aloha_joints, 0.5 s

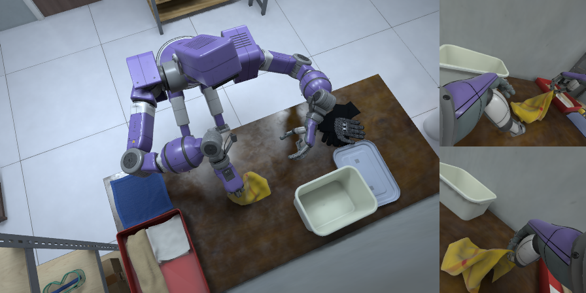R joints 119 26 -65 111 49 -94 61, 569 -3 163, 14 3 -99, 97 21 14, 0, tips 16 43 122, 23 58 125, 6 56 124, -10 43 56. L joints 39 61 18 116 102 -63 39, 485 247 156, 0 -85 -53, -100 0 0, 69, tips 15 -5 125, 24 -89 125, 7 -89 126, -10 -40 66. Torso joints 264. Base. Camera 768 -129 1200, -33 11 -94, 33 94 0
[0.687, 1.063, 0.312, 2.032, 1.785, -1.093, 0.683, 0.72, 0.015, -0.005, 0.125, 0.024, -0.089, 0.125, 0.007, -0.089, 0.126, -0.010, -0.040, 0.066, 2.078, 0.454, -1.130, 1.931, 0.860, -1.633, 1.069, 0.00, 0.016, 0.043, 0.122, 0.023, 0.058, 0.125, 0.006, 0.056, 0.124, -0.010, 0.043, 0.056, 0.264, 0.000, 0.000, 0.000]

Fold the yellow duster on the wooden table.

[0.686, 1.061, 0.311, 2.032, 1.784, -1.093, 0.681, 0.72, 0.015, -0.005, 0.125, 0.024, -0.089, 0.125, 0.007, -0.089, 0.126, -0.010, -0.041, 0.065, 1.970, 0.578, -1.147, 2.035, 0.825, -1.627, 1.114, 0.00, 0.017, 0.051, 0.119, 0.023, 0.053, 0.123, 0.006, 0.053, 0.123, -0.011, 0.043, 0.056, 0.265, 0.000, 0.000, 0.000]
